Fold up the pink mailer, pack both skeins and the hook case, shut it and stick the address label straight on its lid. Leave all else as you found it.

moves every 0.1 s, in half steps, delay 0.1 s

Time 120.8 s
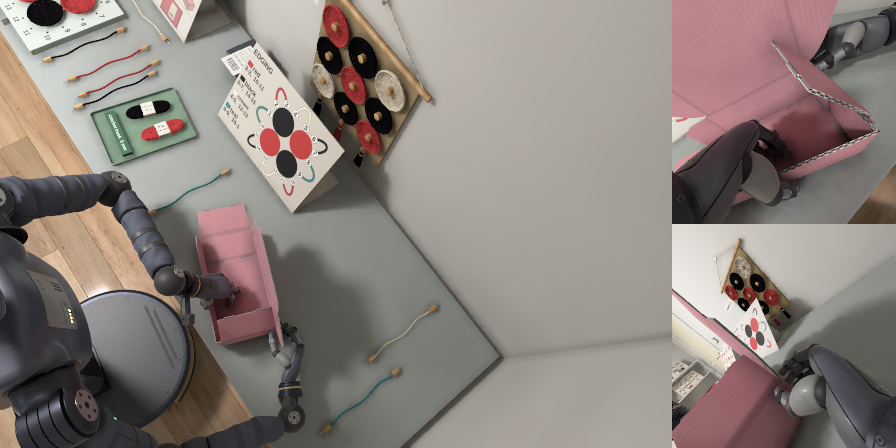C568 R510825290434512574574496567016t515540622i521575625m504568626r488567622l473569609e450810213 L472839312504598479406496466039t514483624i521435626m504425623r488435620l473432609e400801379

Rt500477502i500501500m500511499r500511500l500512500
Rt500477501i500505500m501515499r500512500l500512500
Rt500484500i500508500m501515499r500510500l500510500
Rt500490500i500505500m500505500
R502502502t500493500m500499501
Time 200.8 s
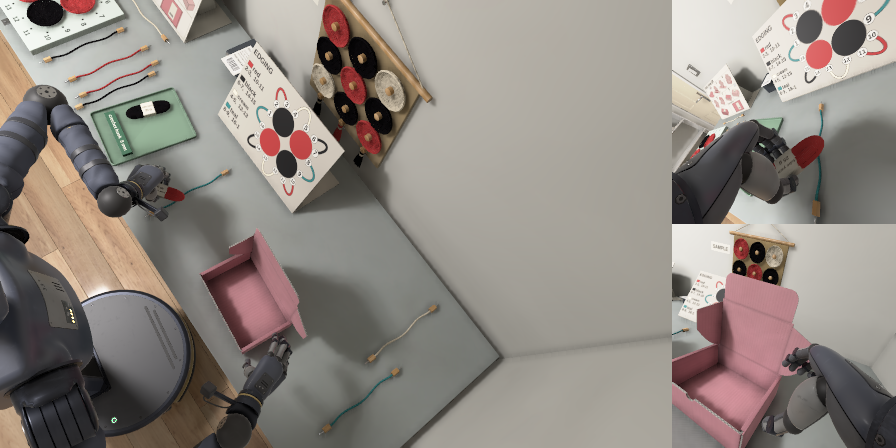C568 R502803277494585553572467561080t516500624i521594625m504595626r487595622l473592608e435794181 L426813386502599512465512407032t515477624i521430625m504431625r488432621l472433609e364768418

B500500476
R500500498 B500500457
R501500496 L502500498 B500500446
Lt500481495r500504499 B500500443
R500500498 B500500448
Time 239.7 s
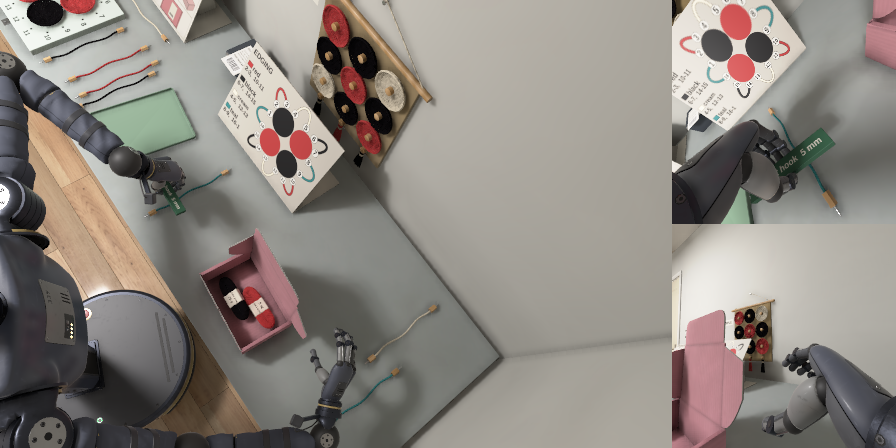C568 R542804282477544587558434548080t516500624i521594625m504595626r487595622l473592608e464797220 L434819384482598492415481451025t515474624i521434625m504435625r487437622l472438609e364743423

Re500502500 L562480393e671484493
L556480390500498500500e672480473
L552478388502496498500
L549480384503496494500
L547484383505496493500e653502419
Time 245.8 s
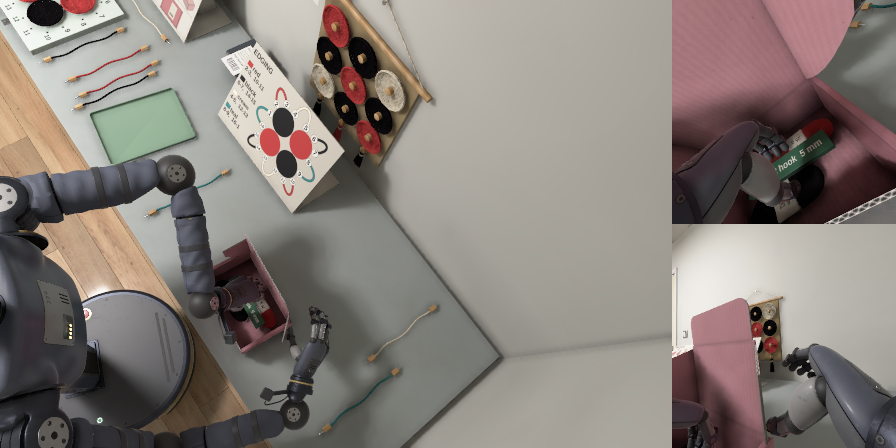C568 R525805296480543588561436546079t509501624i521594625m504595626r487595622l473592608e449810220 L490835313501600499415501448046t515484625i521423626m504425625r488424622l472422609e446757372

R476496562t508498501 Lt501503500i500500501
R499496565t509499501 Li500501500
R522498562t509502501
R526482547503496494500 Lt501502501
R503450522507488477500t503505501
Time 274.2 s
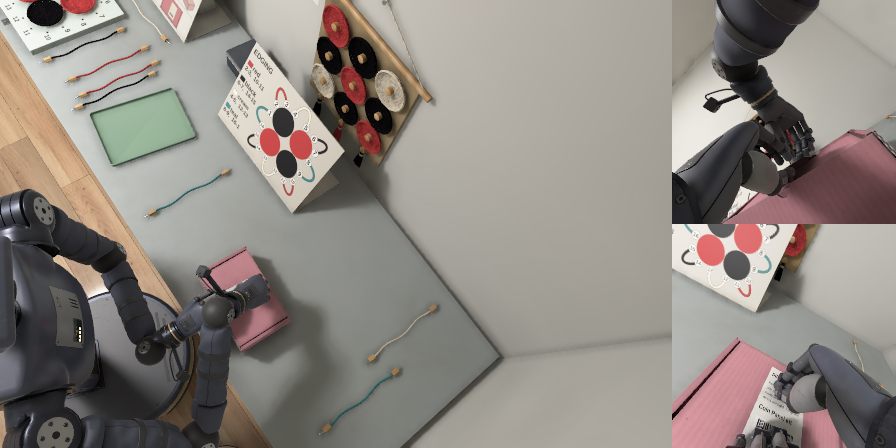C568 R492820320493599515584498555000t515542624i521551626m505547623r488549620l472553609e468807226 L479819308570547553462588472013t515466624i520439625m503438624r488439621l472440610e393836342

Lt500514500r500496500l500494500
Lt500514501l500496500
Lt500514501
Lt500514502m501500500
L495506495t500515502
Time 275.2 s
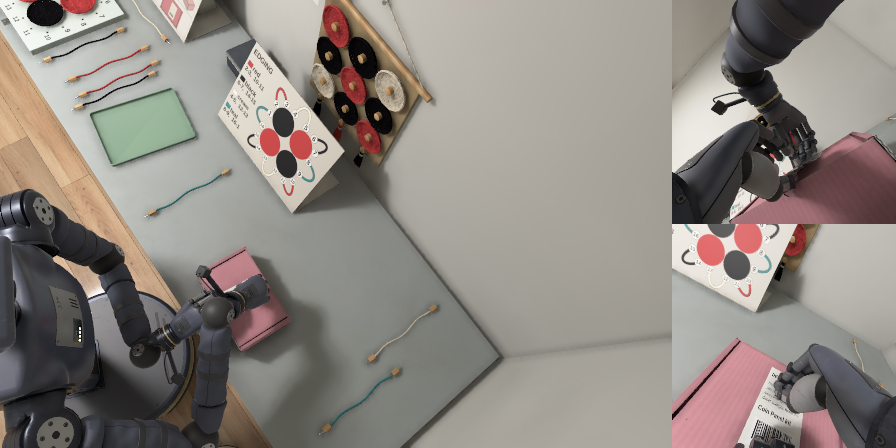C568 R491820320493599516584498555000t515542624i521551626m505547623r488548620l472552609e468807226 L475817305571546553463589472026t516474624i521433625m504434625r488433621l472431609e392836341

L473502479t499514501
L467498476
L465486476t499499500e501500492
Ri499496499 L467480478t500489500e518496496
L482486488t500488499e514496498
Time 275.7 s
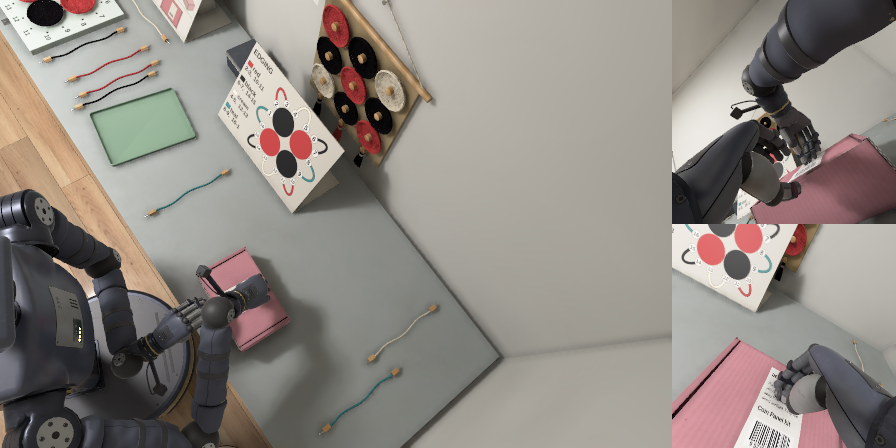C568 R492820320493599515584498555000t515541623i521551625m505546623r488544620l472549609e468807226 L466815299571547553462588473036t515484625i521433625m504434625r488433621l472431609e390837338

Lt500492499
hold
Lt500498500
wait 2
L506504501
L508504501
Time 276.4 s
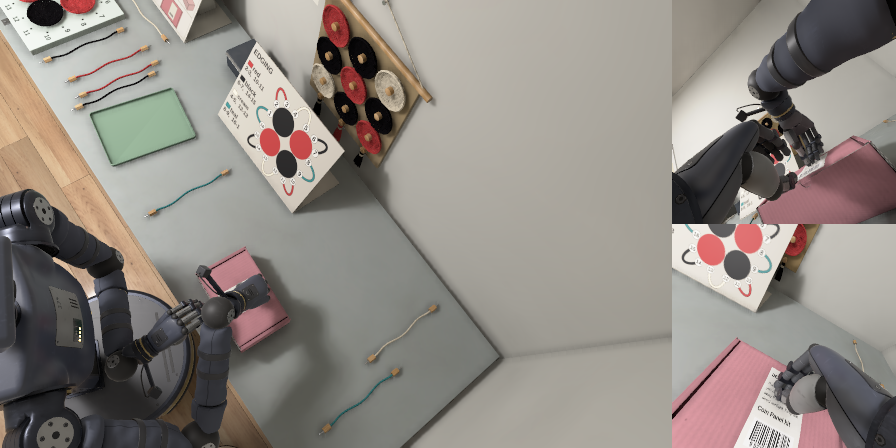C568 R492820320493599515584498555000t515541624i521551625m505546623r488544620l472549609e468807226 L464814298570547553462588473025t515473624i521433625m504434625r488433621l472431609e392836338

hold
hold
R493508493 L481500523500486500500
R484484488499500504500t500502499i500500499m499504502r499506502l499503500 L459498544500470500500
R458478473t500494501i500509501m499510502r499510501l499511501 L452496551500464500500
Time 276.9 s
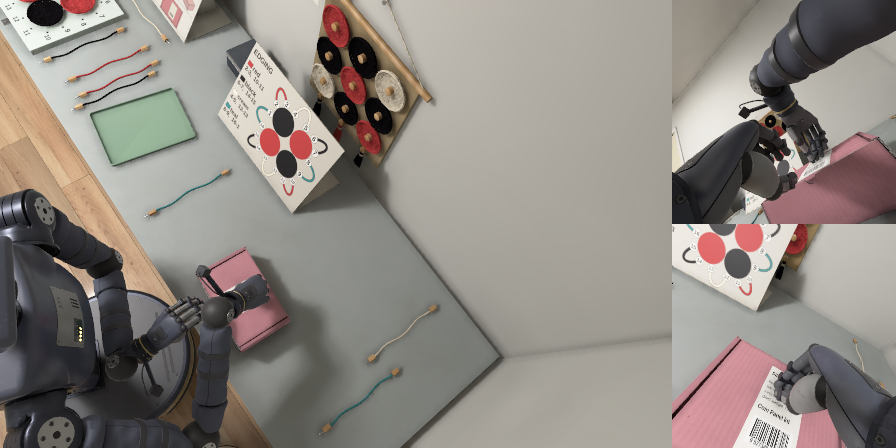C568 R491819319491599514584500555000t515541624i521551625m504548624r488546621l472549609e468807226 L462814302566547558464588470025t515473624i521433625m504434625r488433621l472431609e391837337

R436482456t500487501i500512500m500516501r499518500l499518501e491504465 L448494549500464500500
R436504456t500486501i500514500r500514500l500514500 L446494550500464500500
R453524468m500511500r501509499l501506499 L451496553500462500500e464504489
R476532483r500506500l501505499 L453498555500462500500e449504481
R491528495m500503500r500504500 L452498551500464500500e442504475
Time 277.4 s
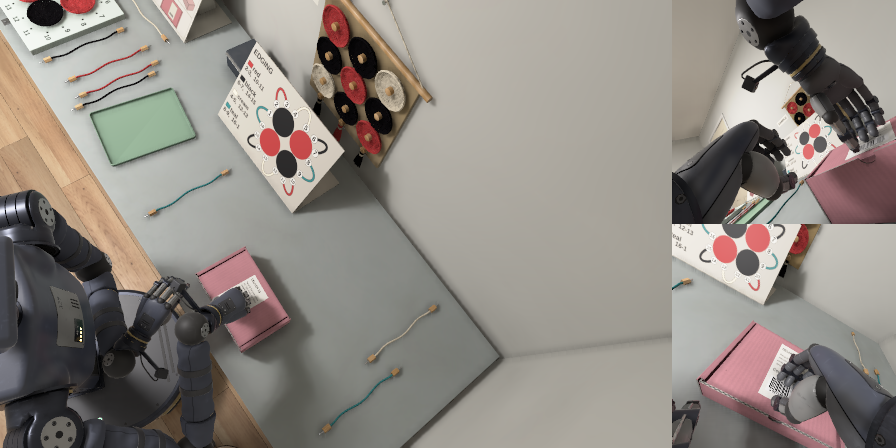C568 R477819310491598515584499555023t515528624i521566625m504565625r488563621l472566609e465809218 L447812317543547577476588459025t515473624i521433625m504434625r488433621l472431609e384838335

R496522499 L461496542500472500500e453502478
R498518498m500502502r500504501 L474498530500480502500e468502484
R500496500 L488500516502488502500e485500492
R505470495m500502503
R533452477m500501501
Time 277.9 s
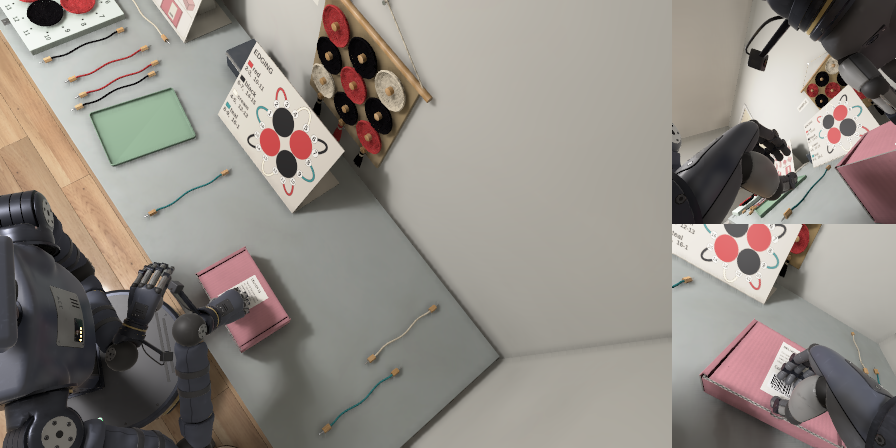C568 R477819310491599515584499555026t515527624i521567625m504568625r488568622l472570609e465810217 L439811325527547584484588456025t515473624i521433625m504434625r488433621l472431609e373839331

R558446454m500499500r500499500
R574458438
R580470433
R580478431
R578480431
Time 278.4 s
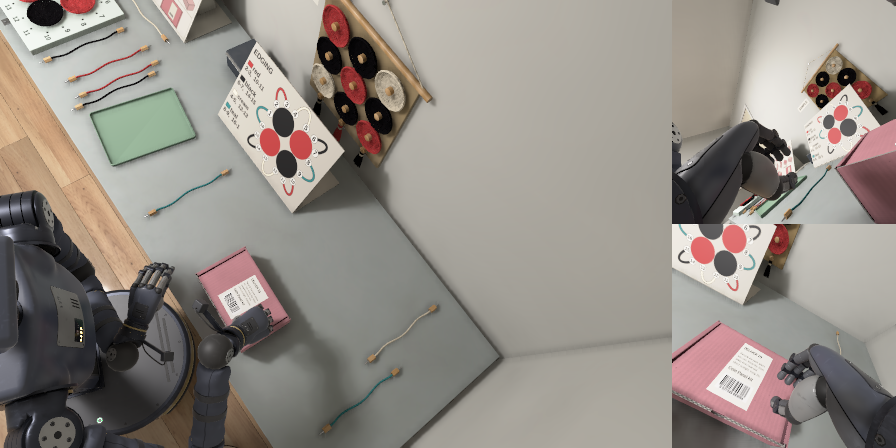C568 R494807296491598515584500555026t515527624i521567625m504567626r488567622l472570609e468801208 L439811325527547584484588456025t515473624i521433625m504434625r488433621l472431609e373839331

R578480431500500500500
R576480431
R561484443
R543490462
R524496481
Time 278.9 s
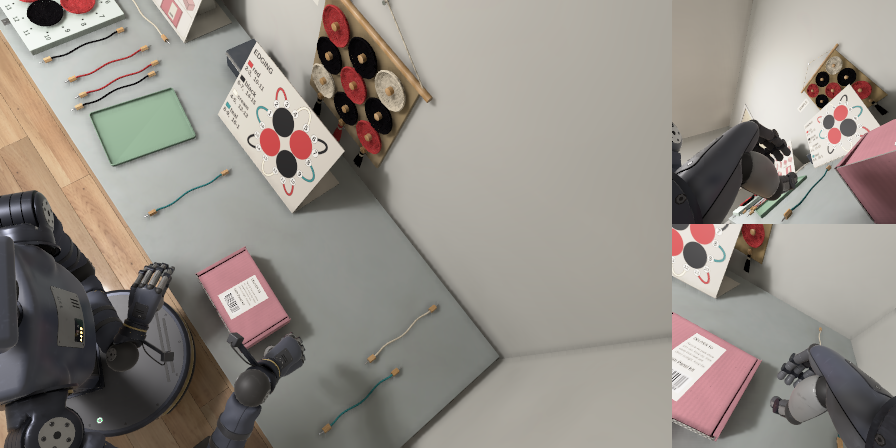C568 R514802278490598515583500555026t515527624i521567625m504567626r488567622l472570609e466794194 L439811325527547584484588456025t515473624i521433625m504434625r488433621l472431609e373838331

hold
R500500500
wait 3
L498500500
L496498501
hold
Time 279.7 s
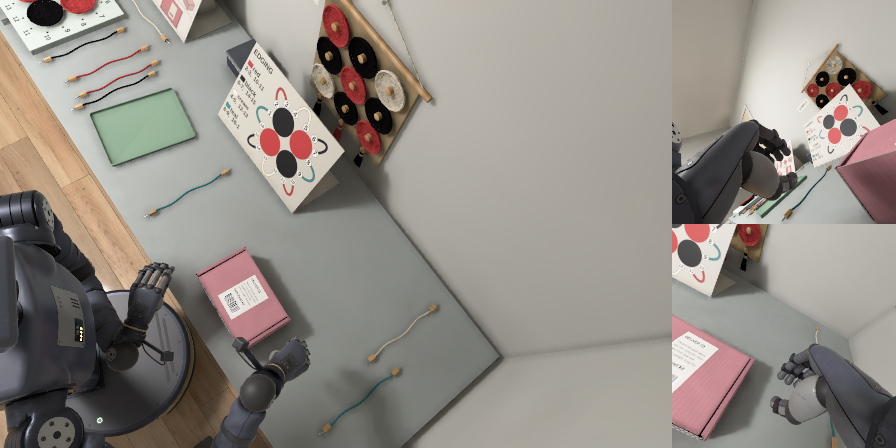C568 R515802277491598515584500555026t515527624i521567625m504567626r488567622l472570609e466794194 L439811325527547584484588456025t515473624i521433625m504434625r488433621l472431609e373838331

hold
R500500500
hold
hold
hold
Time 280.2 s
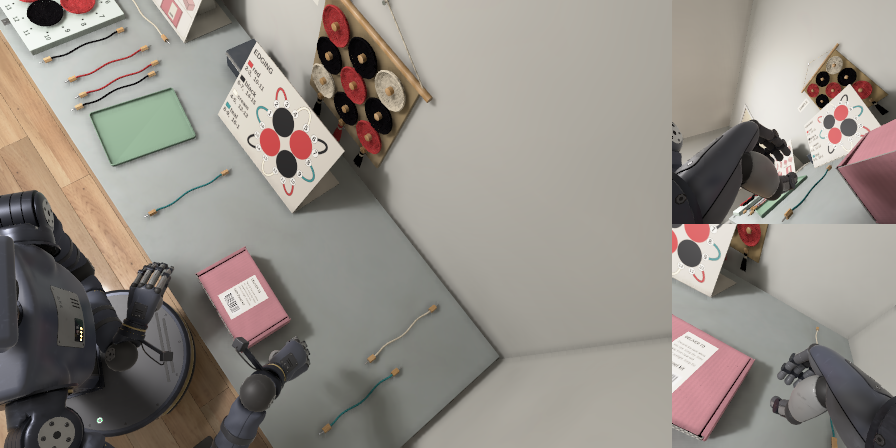C568 R515802277491598515584500555026t515527624i521567625m504567626r488567622l472570609e466794194 L439811325527547584484588456025t515473624i521433625m504434625r488433621l472431609e372838331

hold
hold
hold
hold
hold
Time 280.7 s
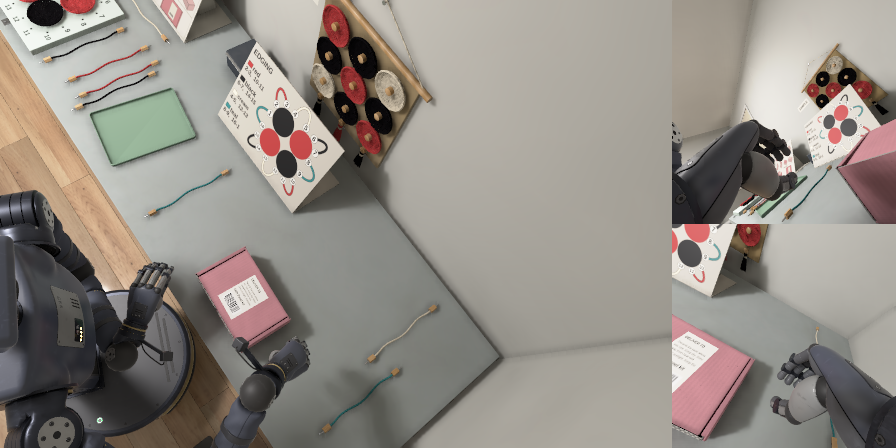C568 R515802277491598515584500555026t515527624i521567625m504567626r488567622l472570609e466794194 L439811325527547584484588456025t515473624i521433625m504434625r488433621l472431609e373838331

done
